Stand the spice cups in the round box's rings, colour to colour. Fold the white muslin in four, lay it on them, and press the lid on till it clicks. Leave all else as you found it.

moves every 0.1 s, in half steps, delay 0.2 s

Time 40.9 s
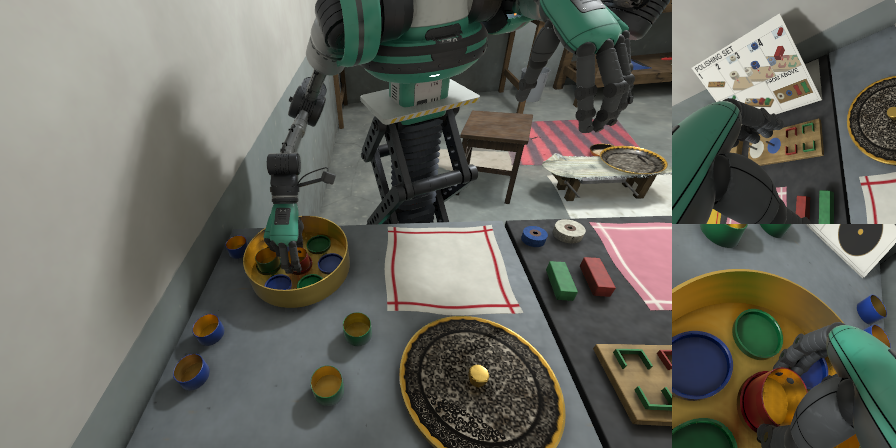C540 R456639388500600500486500401046t515514624i524575626m506575625r490542557l478542551e464590496 L564550361500600500471500596096t515512623i521394624m504394625r487393622l472396602e624536426

hold
Rt501510499i500496499m500496499
Rt500503500i500499500m500499500
Rt500499500i500501500m500501500
Rt500499500i500501500m500501500
Rt500498500i500502500m500502500
Rt500498500i500502500m500502500
R500500500t500495500i499507500m500506500r500499501l500499501
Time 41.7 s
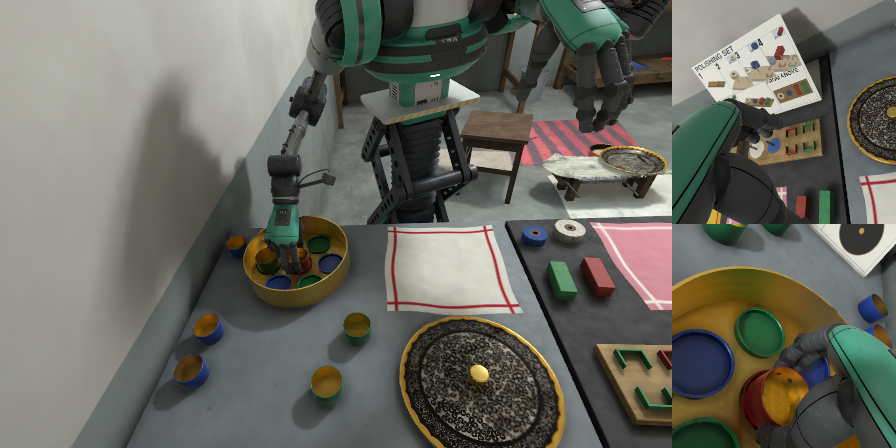C540 R456640388500600500486500401049t515512625i524576626m506577625r490542556l478542551e464590496 L564550361500600500471500596096t515512623i521394624m504394625r487393622l472396602e624536426

Rt500490500i499512500m500511500r500497503l500498504
Rt500492500i500511500m500511500r500499506l500499503
Rt500496500r500499505l501498503
Rl501499504
Rr500500502l501499504
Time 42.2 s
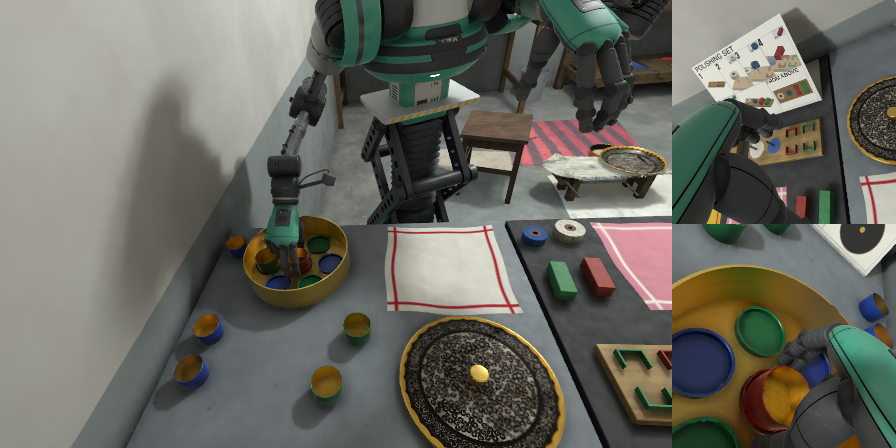C540 R455640388500600500486500401071t515503625i524589626m506589625r490540561l478540555e464590496 L564550361500600500471500596096t515512623i521394624m504394625r487393622l472396602e624536426

R500496500r500500502l500501503
R500474500r500500502l500500502
R501448497r500500502
R507424489500502500500r500500502
R516416476500504500500
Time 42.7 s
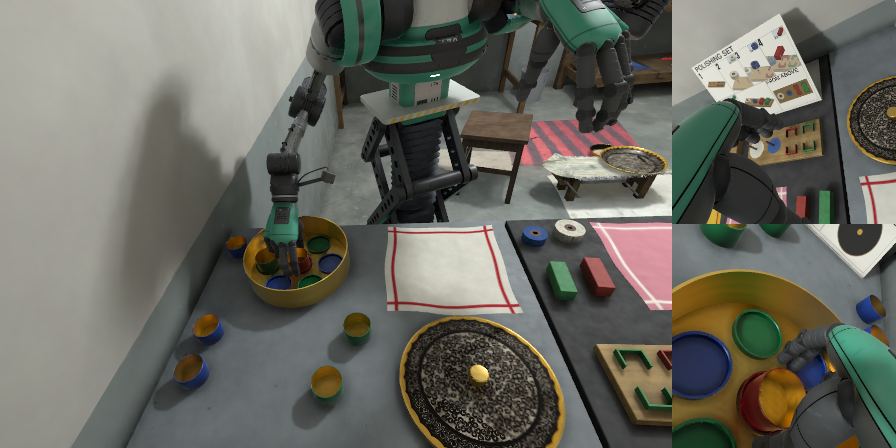C540 R455637388500600500486500401072t515503625i524590626m506590625r490540564l478539559e463590496 L564550361500600500471500596096t515512623i521394624m504394625r487393622l472396602e624536426

R535436449500510500500
R553466423500514500500
R564490409500516500500
R565498406500516500500e512534391
R566500408500514500500
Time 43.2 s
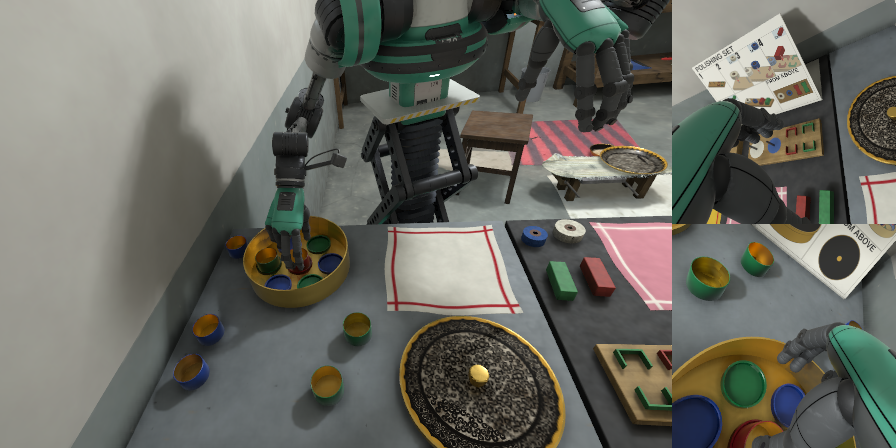C540 R464623377500600500479500402072t515503625i524590626m506590625r490540566l478539560e461594485 L564550362500600500471500596096t515512623i521394624m504394625r487393622l472396602e624536426

R564500411501514502500
R564500411501516502500
R564502411498516501500
R563512413498514501500
R558524423498512501500
